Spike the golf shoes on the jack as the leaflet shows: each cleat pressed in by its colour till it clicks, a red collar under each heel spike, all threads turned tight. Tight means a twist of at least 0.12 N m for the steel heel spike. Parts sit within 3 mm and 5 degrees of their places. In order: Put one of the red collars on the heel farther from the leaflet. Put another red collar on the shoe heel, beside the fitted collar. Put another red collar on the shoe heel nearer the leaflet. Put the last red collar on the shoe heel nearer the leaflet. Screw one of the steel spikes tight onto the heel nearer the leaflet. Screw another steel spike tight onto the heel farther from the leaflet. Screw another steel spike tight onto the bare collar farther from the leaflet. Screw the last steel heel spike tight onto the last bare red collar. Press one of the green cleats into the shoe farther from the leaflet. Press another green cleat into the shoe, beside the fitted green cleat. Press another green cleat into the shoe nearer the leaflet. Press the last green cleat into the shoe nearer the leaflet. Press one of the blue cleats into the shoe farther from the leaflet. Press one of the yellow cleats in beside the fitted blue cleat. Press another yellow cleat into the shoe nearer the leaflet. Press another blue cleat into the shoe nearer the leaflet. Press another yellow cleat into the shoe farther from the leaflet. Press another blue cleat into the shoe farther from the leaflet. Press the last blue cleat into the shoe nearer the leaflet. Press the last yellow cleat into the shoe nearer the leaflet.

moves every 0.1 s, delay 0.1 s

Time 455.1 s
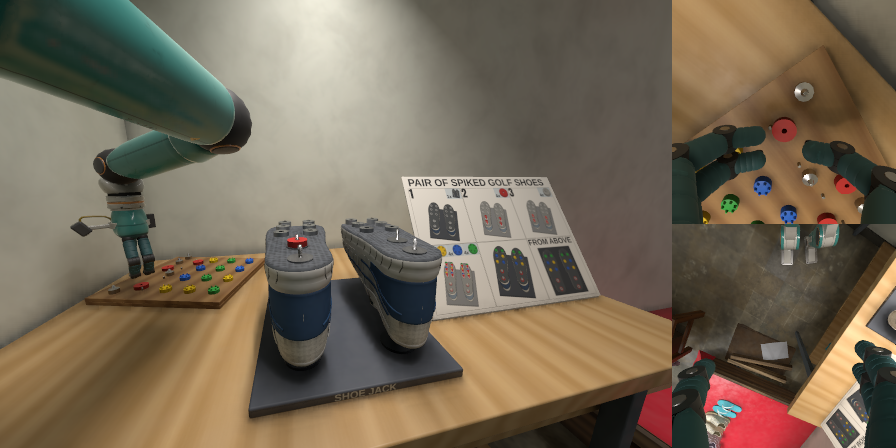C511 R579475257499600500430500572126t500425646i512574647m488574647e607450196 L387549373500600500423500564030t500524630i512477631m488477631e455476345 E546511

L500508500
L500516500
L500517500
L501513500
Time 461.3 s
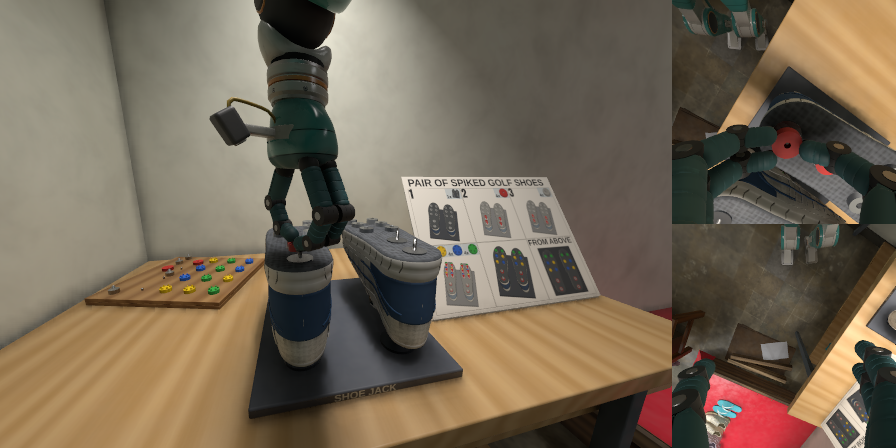C511 R579475257499600500430500572126t500425646i512574647m488574647e607450196 L489516316500600500430500572018t500521630i512486631m488487631e525444252 E546511

Lt500494497i500504499
L500500500
hold
L500503500
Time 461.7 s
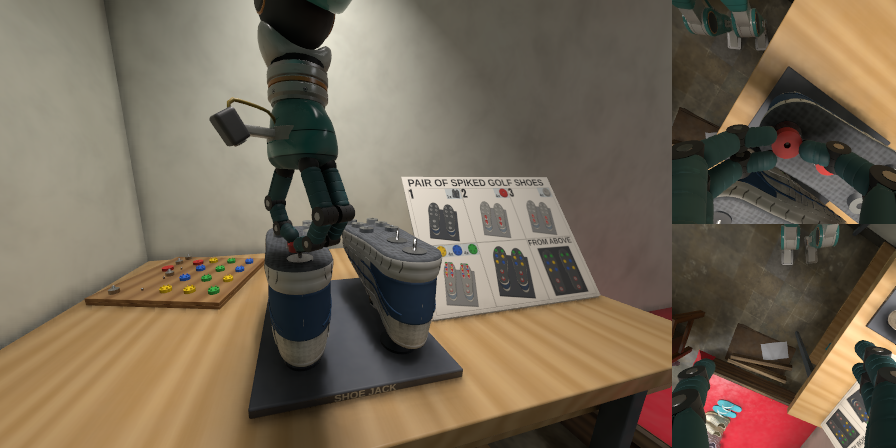C511 R579475257499600500430500572126t500425646i512574647m488574647e607450196 L489516316500600500430500572018t500521630i512486632m488487631e525444252 E546511

L500506500e500499502
L500507500
L500505500
L500502500
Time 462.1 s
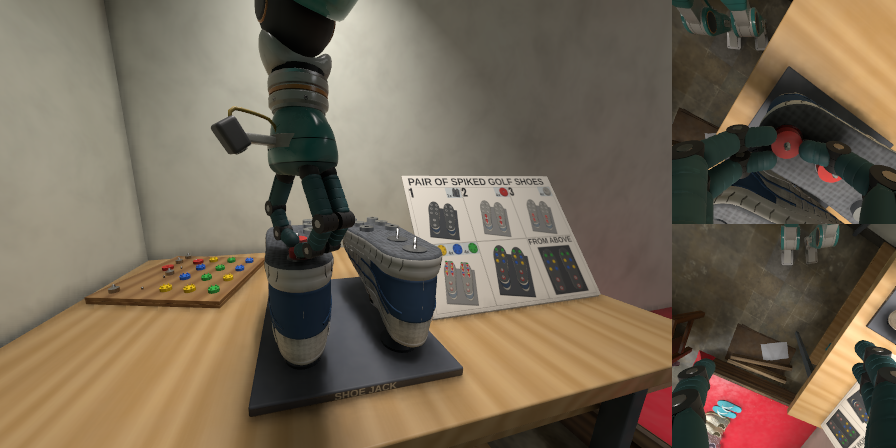C511 R579475257499600500430500572126t500425646i512574647m488574647e607450196 L489518316500600500430500572018t500521630i512486632m488487631e525444252 E546511

hold
hold
Lt500497499i500503499m500502499
Lt500500501i500501500m500501500
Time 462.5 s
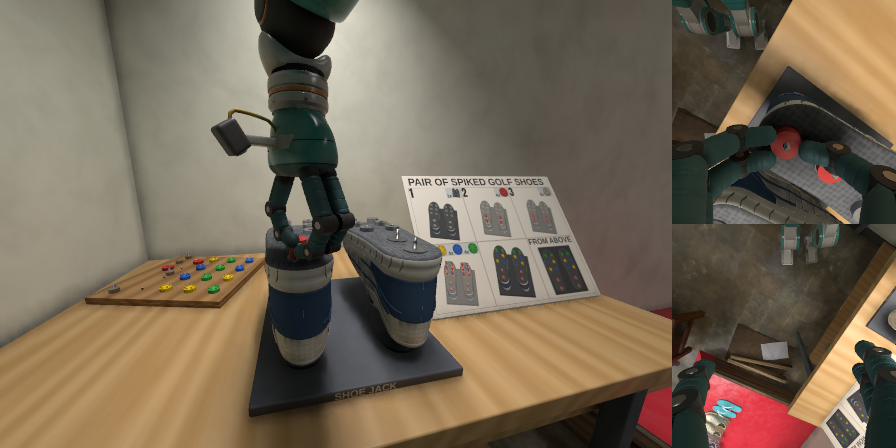C511 R580475257499600500430500572126t500425646i512574647m488574647e607450196 L489518316500600500430500572018t500521629i512485632m488486632e525444252 E546511

Lt500502500i500499500m500498500
Lt500503500i500497500m500497500
Lt500505500i500495500m500495500
Lt500507500i500491499m500491499
Lt500503500i500493499m500493499
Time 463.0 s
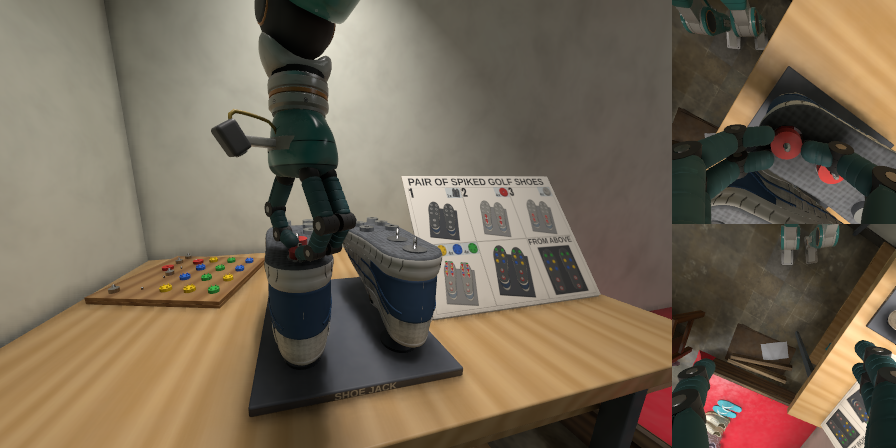C511 R580475257499600500430500572126t500425646i512574647m488574647e607450196 L489518316500600500430500572023t500523630i512483632m488484632e525444252 E546511

Lt500499500i500496499
hold
hold
hold
hold
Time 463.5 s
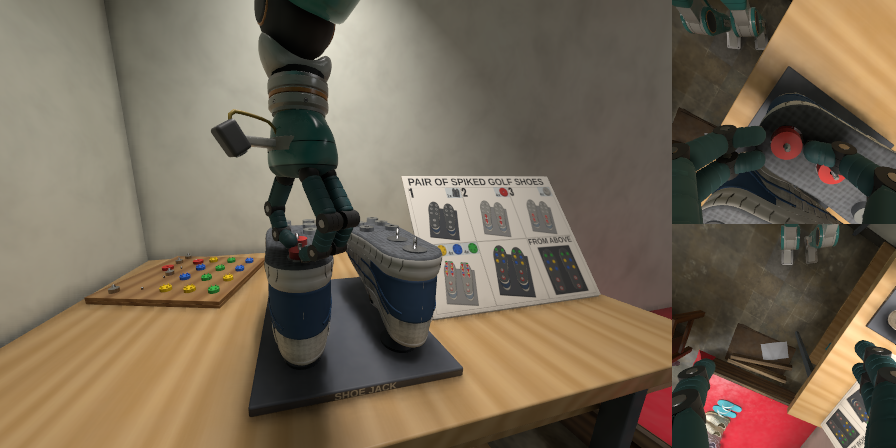C511 R579475257499600500430500572126t500425646i512574647m488574647e607450196 L489518316500600500430500572030t500525630i512477631m488477631e525444252 E546511

L500498500
L500494500
L500488500500499500500
L499483501500497500500
L494479504500494500500
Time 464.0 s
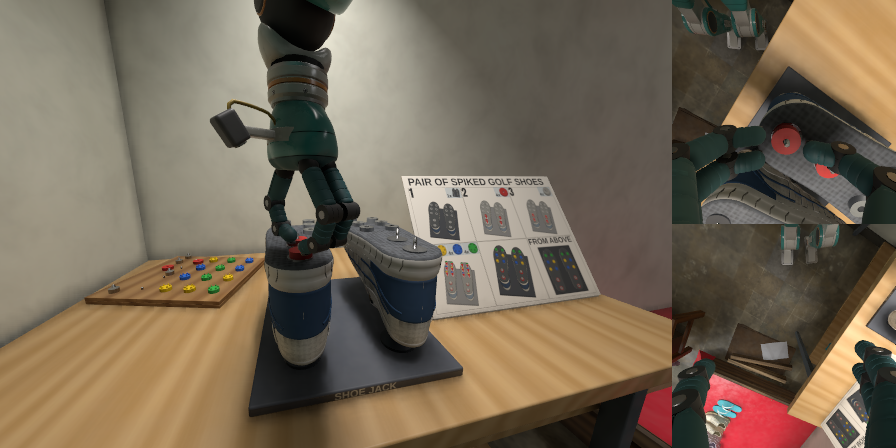C511 R579475257499600500430500572126t500425646i512574647m488574647e607450196 L489515316500600500430500571030t500525630i512477631m488477631e525443252 E546511

L487477511500491500500e495481515
L475481521500490500500e493476534
L461489532500491500500e491475554
L452497538500491500500e487480567
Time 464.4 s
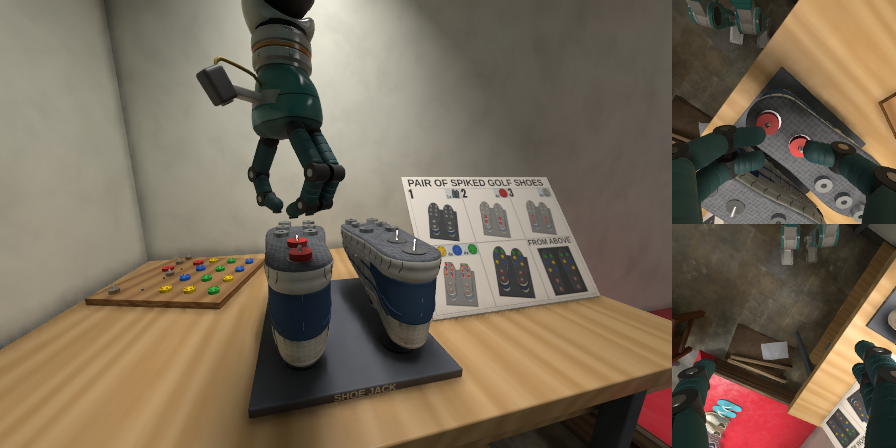C511 R579475257499600500430500572126t500425646i512574647m488574647e607450196 L483507321500600500422500562030t500524630i512477631m488477631e522436259 E546511

L450500540500490501500e483487568
L450502540500490501500
L451508538500490501500
L452515538501491500500
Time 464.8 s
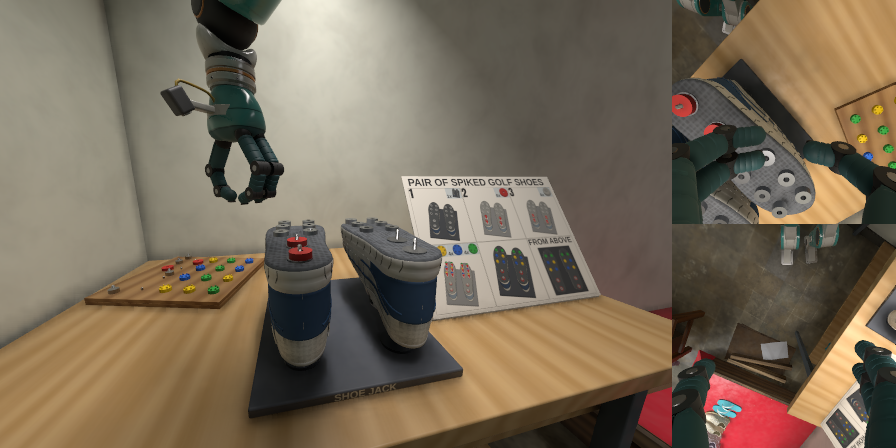C511 R579475257499600500430500572126t500425646i512574647m488574647e607450196 L459507340500600499413501549030t500524630i512477631m488477631e512429296 E546511

L453521537501491500500e467510558
L454524536501490500500e465514553
L456526536501490500500e464519548
L456528536501490501500e462522544
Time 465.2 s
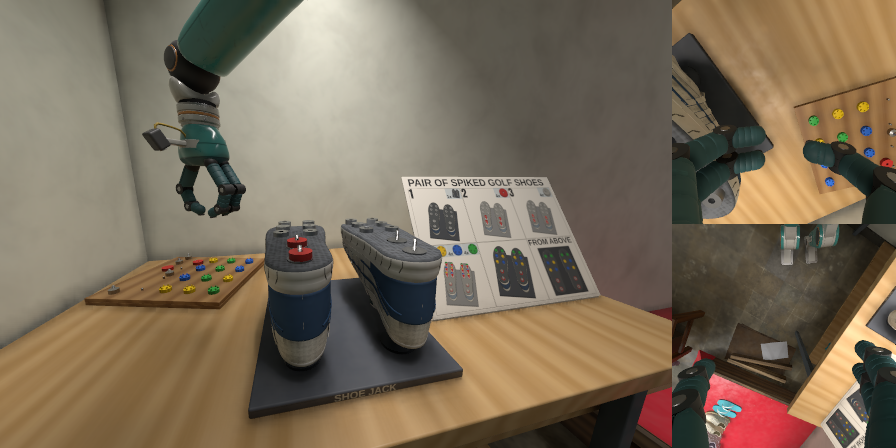C511 R579475257499600500430500572126t500425646i512574647m488574647e607450196 L438516356501600499406501535030t500524630i512477631m488477631e496436321 E546511

L456527536501490501500e460526540
L456527536501491500500e457528536
L457527536501491500500e454528531
L457528535501490500500
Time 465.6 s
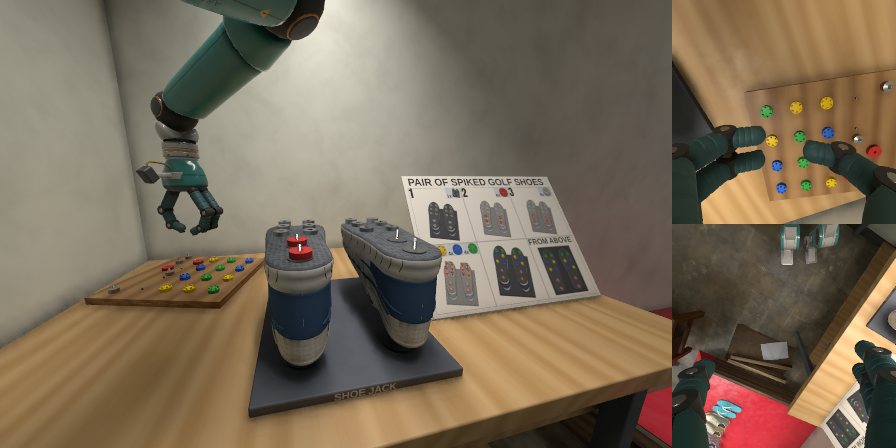C511 R579475257499600500430500572126t500425646i512574647m488574647e607450196 L421526370500600499403500523030t500524630i512477631m488477631e482444333 E546511

L457528536501490500500
L457528536501490500500
L457528536501490500500
L460526533501490500500
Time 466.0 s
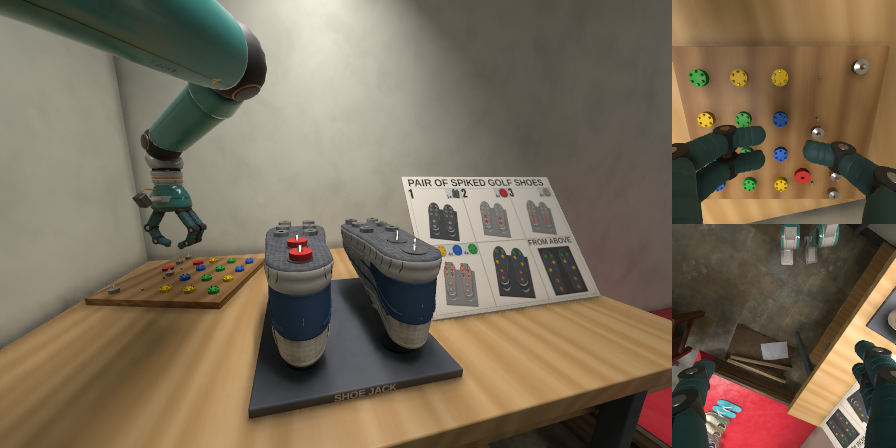C511 R579475257499600500430500572126t500425646i512574647m488574647e607450196 L398540387500600499400500506030t500524630i512477631m488477631e453463345 E546511

L467522528501490500500e448537501
L476517521501491500500e458534497
L485513515501493499500e467527495
L492509509501495499500e479517496
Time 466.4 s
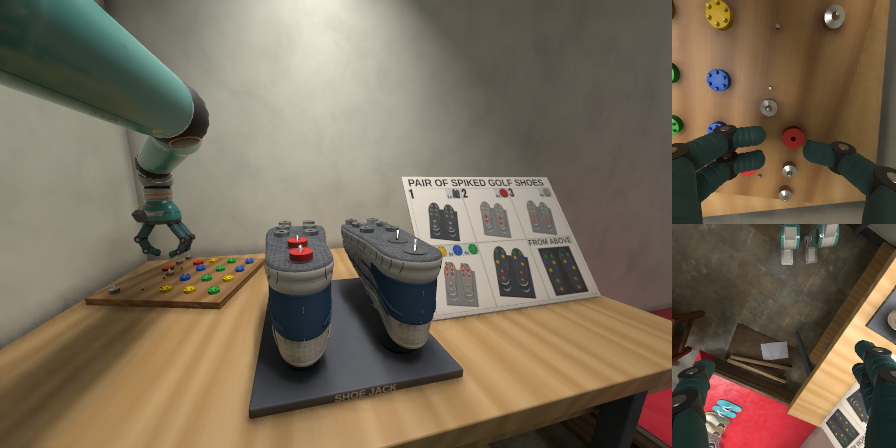C511 R579475257499600500430500572126t500425646i512574647m488574647e607450196 L385547397499600499400499493030t500524630i512477631m488477631e437475344 E546511

Le492507498
hold
hold
hold
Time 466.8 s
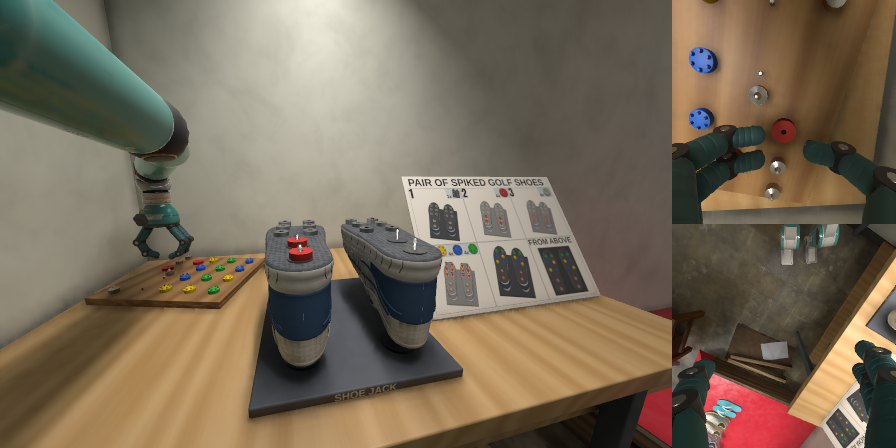C511 R579475257499600500430500572126t500425646i512574647m488574647e607450196 L383549400500600500401500489030t500524630i512477631m488477631e431479343 E546511

hold
L500508501
L500516502e495516497
L500517501e495518497
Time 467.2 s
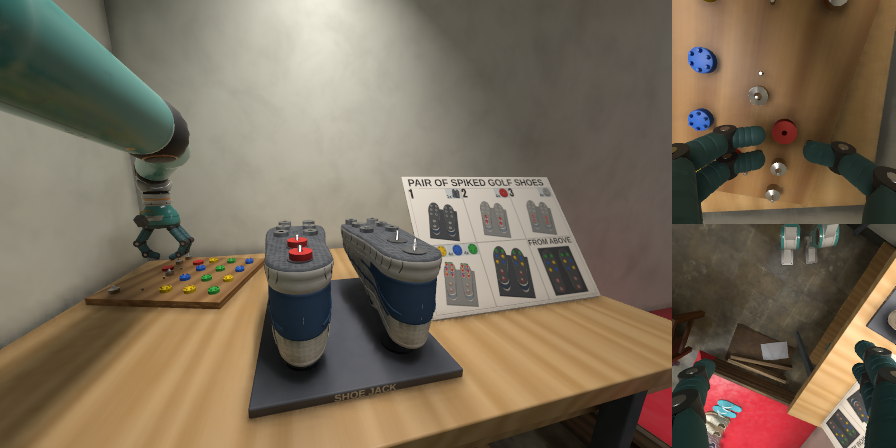C511 R579475257499600500430500572126t500425646i512574647m488574647e607450196 L383550400500600500401500489030t500524630i512477631m488477631e430480343 E546511

L500513500e497513498
L500508500e497508498
L501507500
hold
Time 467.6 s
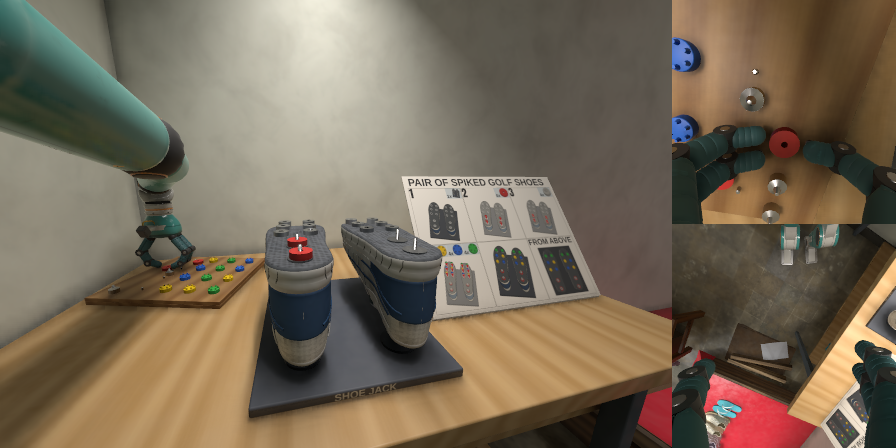C511 R579475257499600500430500572126t500425646i512574647m488574647e607450196 L383556400500600500401500489030t500524630i512477631m488477631e429486342 E546511

hold
hold
Lt500494500i500505500m500504500
Lt500493500m500505500
Li500506500m500505500
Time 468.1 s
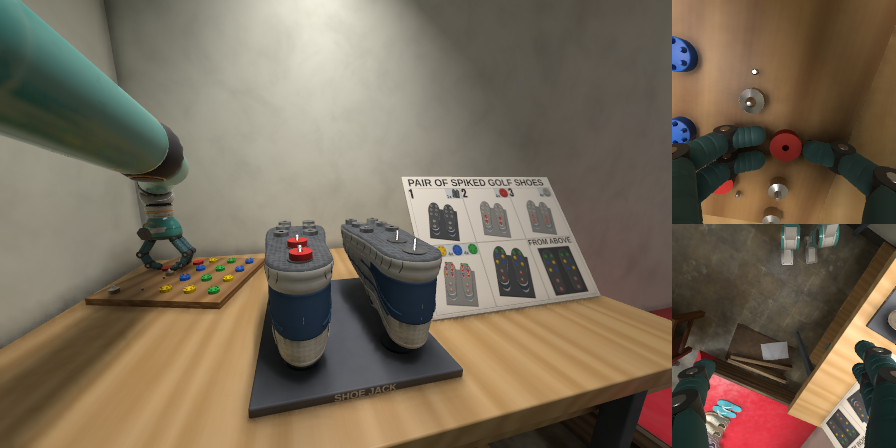C511 R579475257499600500430500572126t500425646i512574647m488574647e607450196 L383557400500600500401500489029t500523630i512478631m488477631e429487342 E546511

Li500506500m500505500
Lt500503500i500501500m500505500
Lt500502499i500501499m500501499
Lt500499498i500502498m500501499
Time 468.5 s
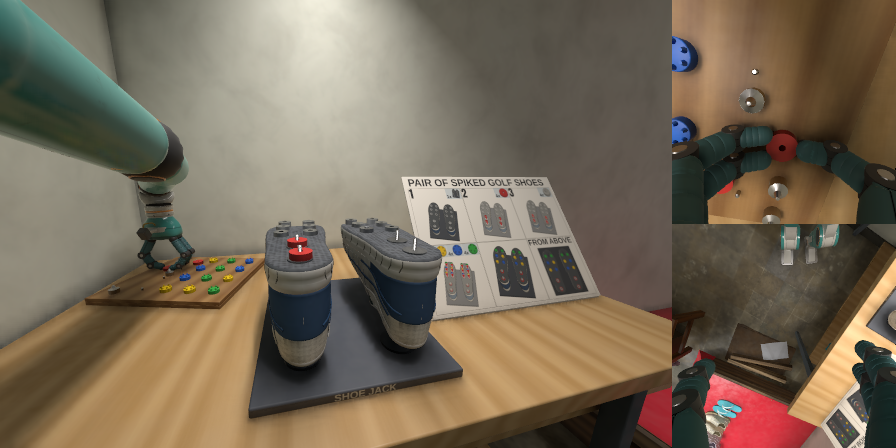C511 R579475257499600500430500572126t500425646i512574647m488574647e607450196 L383557400500600500401500489020t500519630i512483632m488483631e429487342 E546511

Lt500497498i500503498
Lt500498499i500501499m500499500
L500496500t500498500i500502500m500501500
L500491500
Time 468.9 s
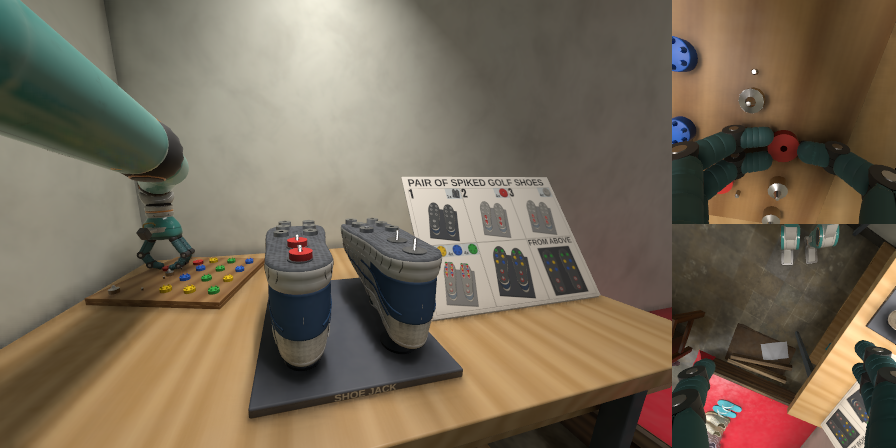C511 R579475257499600500430500572126t500425646i512574647m488574647e607450196 L383557400500600500401500489019t500520629i512483630m488483631e429486342 E546511

L502485499500502500500i500503499m500502499e509497503
L505481498500503500500t500498499m500503499e516496504
L515480493500505500500t500497499i500503499
L526478487500506500500
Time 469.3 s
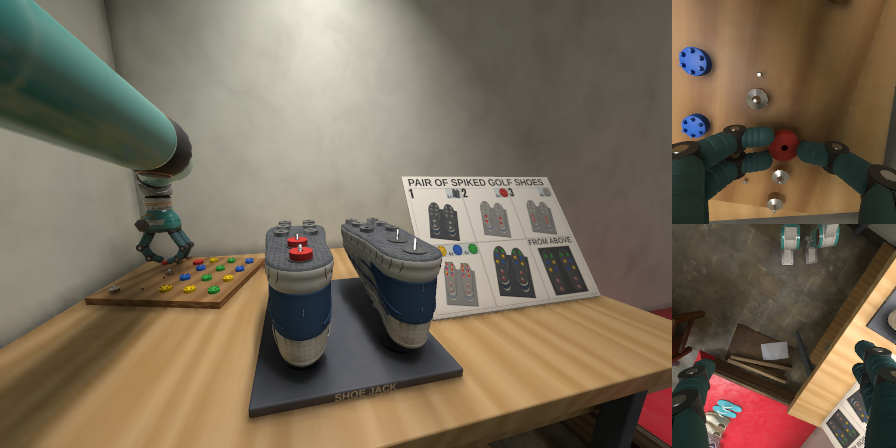C511 R579475257499600500430500572126t500425646i512574647m488574647e607450196 L384551400500600500400500491019t500519629i512484631m488483630e433485343 E546511

L537473481500506500500
L544469476499506500500
L548468475499506500500t500496498i500503499m500503499e563477493
L548469474499506500500e558476489
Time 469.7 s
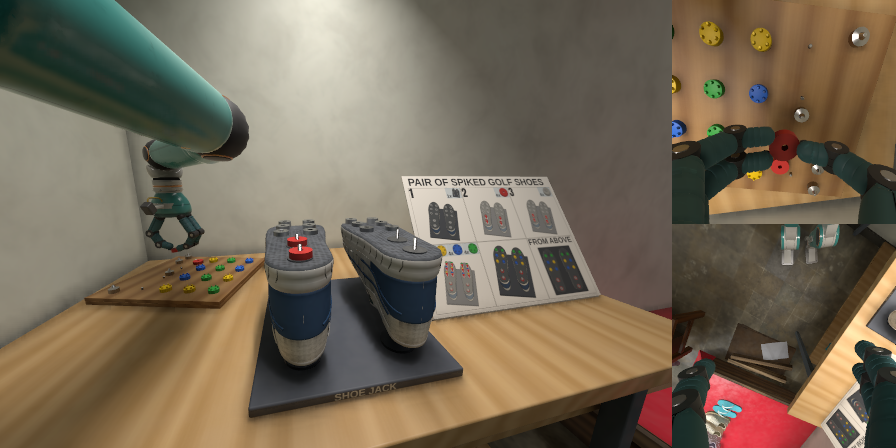C511 R579475257499600500430500572126t500425646i512574647m488574647e607450196 L399539392500600501400500500018t500519629i512484631m488483631e457478345 E546511

L548469474499506500500t500495498i500504499m500504499
L547470474499506500500i500504498
L547470474499506500500
L548470474498506500500
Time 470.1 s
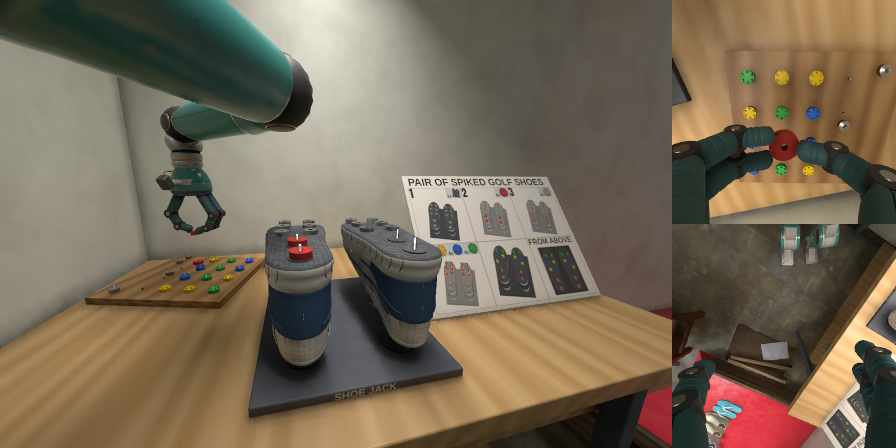C511 R579475257499600500430500572126t500425646i512574647m488574647e607450196 L422524379500600502401500511018t500519630i512484631m488483631e487466335 E546511

L548469475498506500500
L548470474499506500500
L549474473499506500500
L551480472499506500500
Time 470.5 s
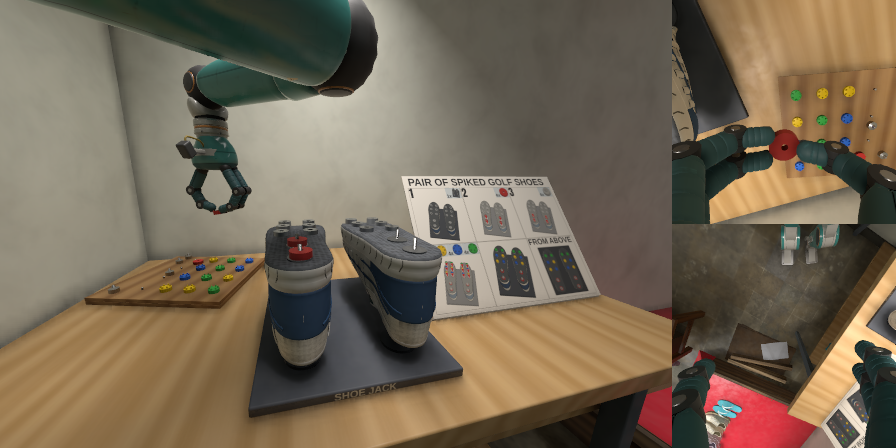C511 R579475257499600500430500572126t500425646i512574647m488574647e607450196 L441512369500600501402500519018t500519630i512484631m488483631e501460325 E546511

L553487472499506500500
L554493471499506500500
L554498470499506500500
L555500470499506500500t500496498m500503499e525504447
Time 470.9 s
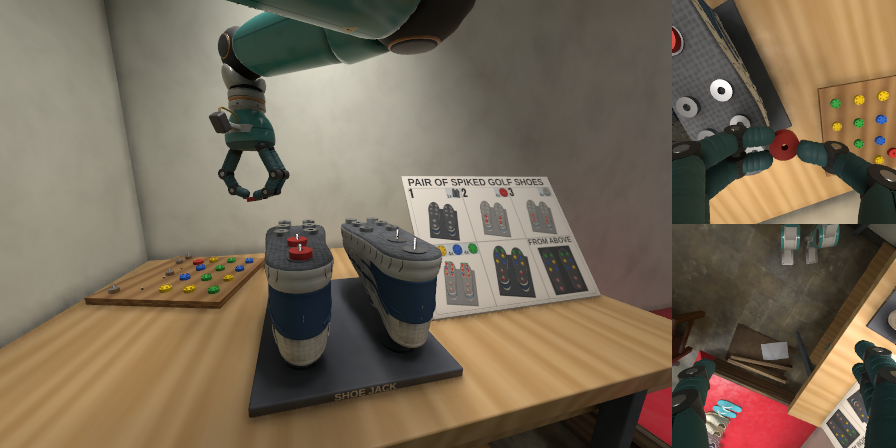C511 R579475257499600500430500572126t500425646i512574647m488574647e607450196 L464506357500600501404500528018t500519630i512484631m488483631e518459305 E546511

L555500471499506500500e520500446
L554499471499506500500e515492444
L554500470499506500500i500503499e509480443
L554500470499506500500e503473443
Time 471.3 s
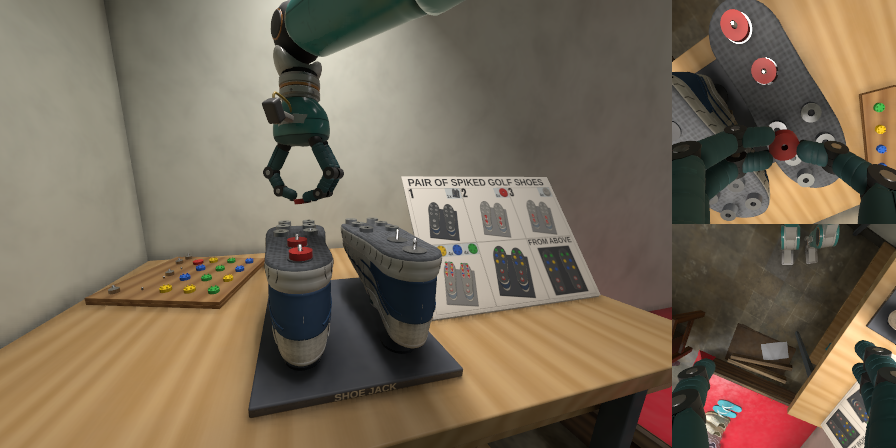C511 R580475257499600500430500572126t500425646i512574647m488574647e607450196 L488506344500600500407499536018t500519630i512484631m488483631e527459280 E546511

L554500471500506500500m500502499e497472448
L553499472500506499500m500503499e494476455
L545502475500506499500t500496497i500504498e492478466
L536505481500506500500t500495497e491477476
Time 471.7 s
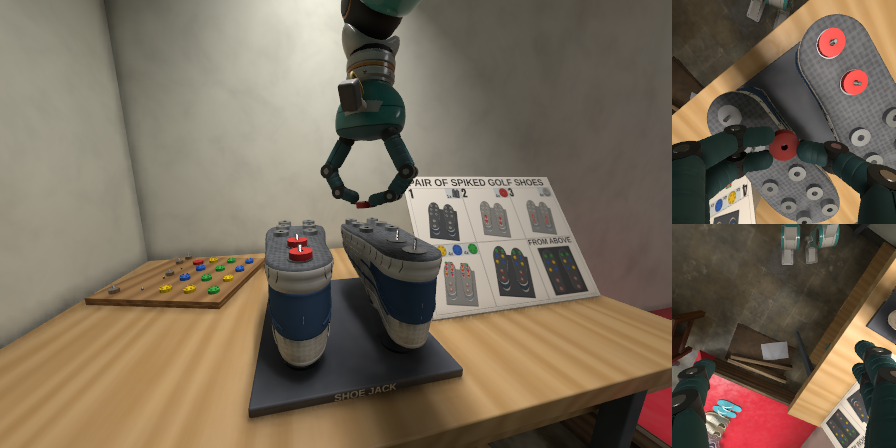C511 R579475257499600500430500572126t500425646i512574647m488574647e607450196 L514506330500600500411500546018t500519630i512484631m488483631e526446254 E546511

L524507487500506500500e493483487
L515508492499504499500t500497498i500503498e497493494
L507506496499502499500e499498499
hold
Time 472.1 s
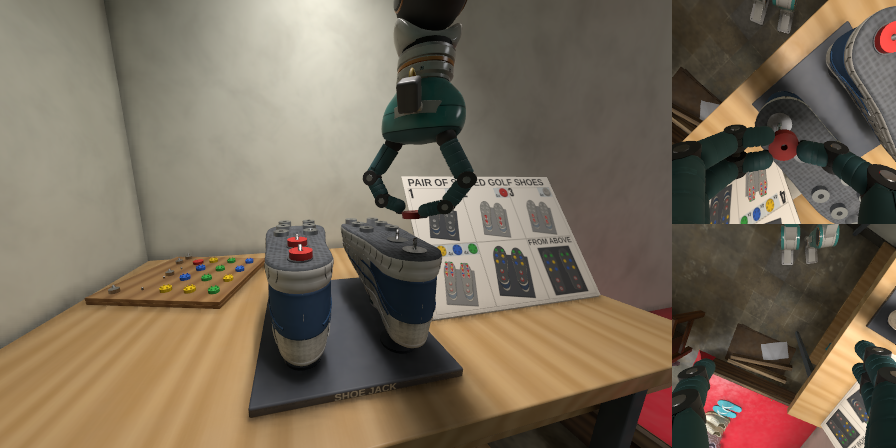C511 R580475257499600500430500572126t500425646i512574647m488574647e607450196 L524509324499600500414500552018t500519629i512484631m488483631e524442250 E546511

hold
L499502500
hold
hold
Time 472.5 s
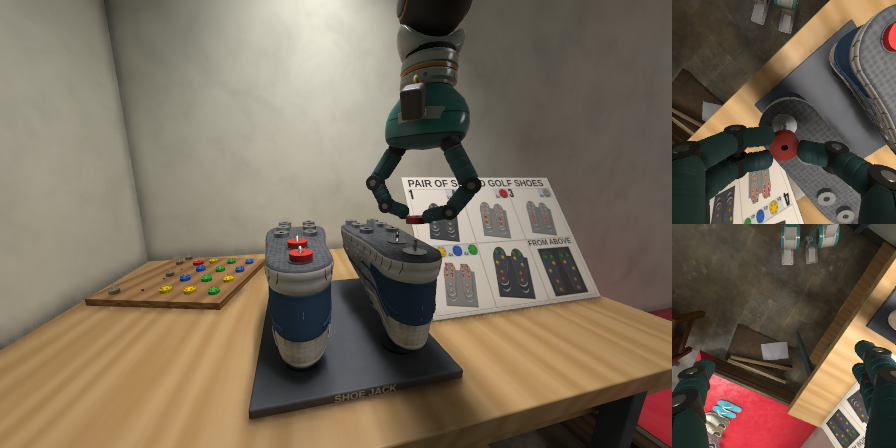C511 R579476257499600500430500572126t500425646i512574647m488574647e607450196 L524510324500600500415500552018t500519629i512484631m488484631e524442250 E546511

L500505500
L500510499
L499511499e501502500
L499509500e500499501
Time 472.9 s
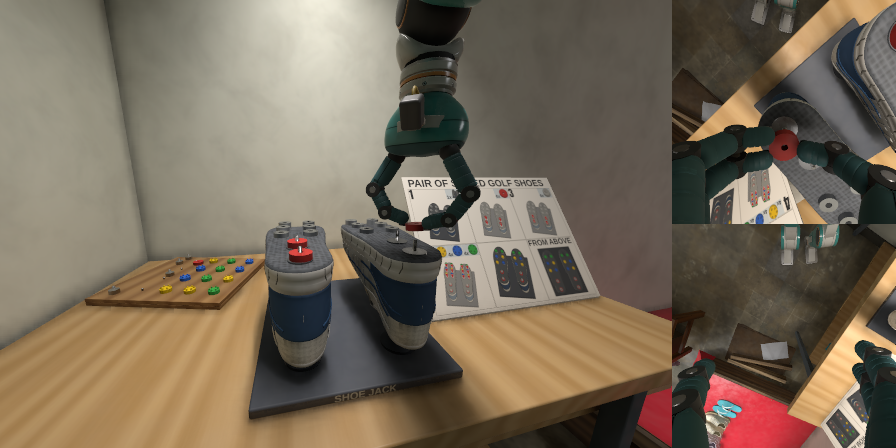C511 R579475257499600500430500572126t500425646i512574647m488574647e607450196 L524513324500600500415500552018t500519629i512484631m488484631e524442250 E546511

L500507500e500500501
L501504500
L500507500
L500504501
